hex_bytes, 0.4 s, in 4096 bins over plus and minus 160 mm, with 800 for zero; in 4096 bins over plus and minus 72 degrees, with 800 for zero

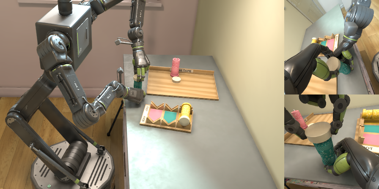R 32 1067 1570, 9 70 71, 99 0 -12, 29, tips 15 16 124, 14 75 125, 6 45 62, -10 42 56, -22 42 51. L 29 950 1573, 0 100 0, -34 0 94, 43, tips 16 -17 124, 24 -74 125, 6 -76 125, -10 -42 56, -22 -42 51. Base. Camera 1081, 3 56 83, 100 -5 0

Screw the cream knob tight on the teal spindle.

800800800800800800DB48008008008008008008008008008008008008008008008048117FE7FE7F896EB4C800800800800800800800800800800800800800800800800800800
